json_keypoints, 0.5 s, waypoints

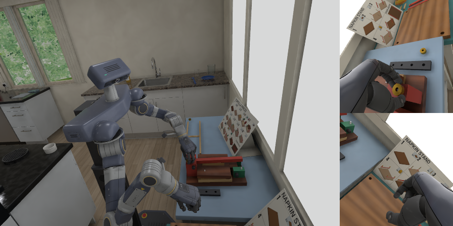R 414 -358 242, 0 0 -100, 99 17 0, 18, tips 15 24 125, 16 69 125, 7 44 74, -10 40 66, -22 39 59. L 377 34 140, 0 0 -100, -62 79 0, 22, tips 16 -30 124, 24 -67 126, 5 -68 125, -10 -40 59, -22 -39 54. Base. Camera 487 -846 887, -18 88 -43, 98 13 -13
{"right": {"points": [413.9, -358.1, 362.3, 395.2, -361.7, 242.4, 432.4, -355.2, 242.3], "thumb": [15.0, 23.6, 124.8], "index": [15.6, 69.1, 125.4], "middle": [6.6, 43.7, 73.8], "ring": [-9.9, 40.0, 65.7], "little": [-21.6, 39.1, 59.0]}, "left": {"points": [377.1, 34.3, 260.3, 363.7, 50.9, 140.4, 389.6, 17.8, 140.2], "thumb": [15.6, -30.3, 124.0], "index": [24.4, -67.1, 125.8], "middle": [5.3, -67.5, 125.3], "ring": [-9.7, -40.1, 59.4], "little": [-21.6, -39.1, 53.5]}, "base": [0.0, 0.0, 0.000]}

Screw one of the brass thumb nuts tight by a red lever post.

{"right": {"points": [414.1, -358.8, 362.0, 395.6, -362.4, 242.0, 432.7, -355.9, 242.0], "thumb": [15.2, 22.8, 124.8], "index": [15.5, 69.0, 125.4], "middle": [6.5, 43.9, 73.9], "ring": [-9.9, 39.9, 65.7], "little": [-21.4, 39.1, 59.0]}, "left": {"points": [377.7, 32.9, 259.9, 367.5, 39.6, 140.0, 387.2, 26.7, 139.9], "thumb": [16.0, -39.9, 121.8], "index": [22.7, -59.1, 124.0], "middle": [6.2, -62.5, 123.4], "ring": [-9.7, -40.2, 62.7], "little": [-21.0, -39.2, 56.4]}, "base": [-0.1, 0.0, 0.000]}
